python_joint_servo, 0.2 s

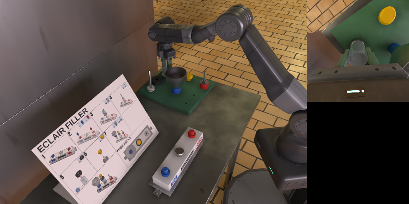R joints 42 56 45 0 79 -65, 516 -502 936, 0 0 -100, -39 92 0, 45. Torso joints 418. Camera 625 575 1668, -2 -74 -67, -99 8 -7
arm.servo_j([0.735, 0.981, 0.784, -0.004, 1.376, -1.136])
arm.gripper.move(0.045)
torso.move(0.418)

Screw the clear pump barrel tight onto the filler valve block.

arm.servo_j([0.734, 0.981, 0.786, -0.005, 1.374, -1.135])
arm.gripper.move(0.040)
